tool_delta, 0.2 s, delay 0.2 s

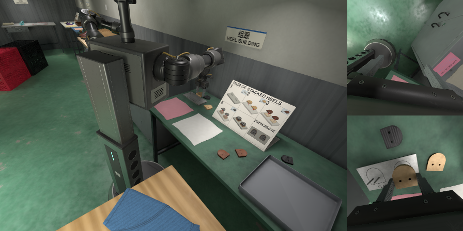R 241 641 1203, 0 100 0, 57 0 -82, 57. L -349 483 1303, 0 100 0, 57 0 82, 110. Base. Camera 723, 2 59 81, 100 -3 0

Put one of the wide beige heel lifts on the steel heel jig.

R498496502500500499493 L500500500 B500500500
